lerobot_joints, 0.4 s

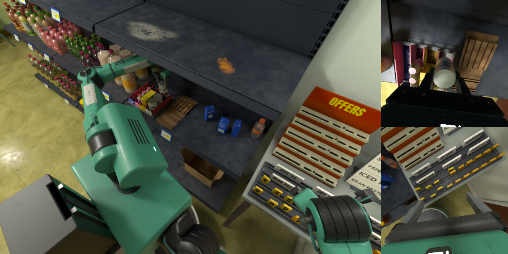R joints 131 85 -79 132 -73 113 -120, 357 -409 372, 41 -9 -91, -21 -98 0, 110. L joints 86 73 -79 95 89 -97 32, 555 507 139, 0 0 -100, 16 -99 0, 49. Torso joints 442. Base. Camera 39 -248 916, 43 41 -81, 71 -70 2
{"right_j1.pos": 131.0, "right_j2.pos": 85.1, "right_j3.pos": -78.7, "right_j4.pos": 131.9, "right_j5.pos": -73.0, "right_j6.pos": 113.2, "right_j7.pos": -119.8, "right_grip.pos": 100, "left_j1.pos": 85.5, "left_j2.pos": 73.1, "left_j3.pos": -78.6, "left_j4.pos": 95.4, "left_j5.pos": 89.4, "left_j6.pos": -97.1, "left_j7.pos": 31.5, "left_grip.pos": 44, "t1.pos": 441.6, "forward.pos": 0.0, "left.pos": 0.0, "turn_left.pos": 0.0}

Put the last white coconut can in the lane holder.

{"right_j1.pos": 131.0, "right_j2.pos": 85.1, "right_j3.pos": -78.7, "right_j4.pos": 131.9, "right_j5.pos": -73.0, "right_j6.pos": 113.2, "right_j7.pos": -119.8, "right_grip.pos": 100, "left_j1.pos": 85.2, "left_j2.pos": 73.1, "left_j3.pos": -78.6, "left_j4.pos": 95.5, "left_j5.pos": 89.3, "left_j6.pos": -96.7, "left_j7.pos": 31.6, "left_grip.pos": 40, "t1.pos": 441.6, "forward.pos": 0.0, "left.pos": -0.1, "turn_left.pos": 0.0}
